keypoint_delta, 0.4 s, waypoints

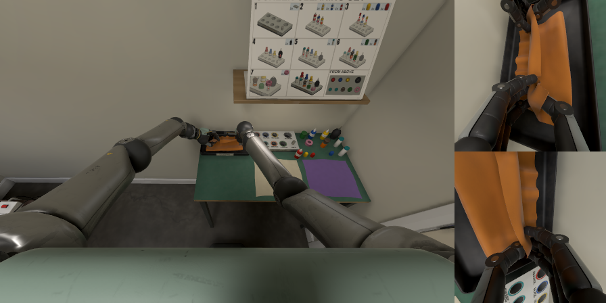R 78 741 629, -1 86 52, -2 -52 86, 0, tips 0 -8 146, 23 -2 145, 0 7 149, -23 -3 145. L -74 746 616, 55 75 37, -1 44 -90, 0, tips 0 6 145, 23 2 145, 0 -9 149, -23 2 145. Base. Head 0 54. Camera 786, 0 81 58, 100 0 0

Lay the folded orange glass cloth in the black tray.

R501510516500502495500503495t500508497i500500500m500490496r500500500 L502505516496501499496502499t500492497i500500500m500510496r500499500 B500500500
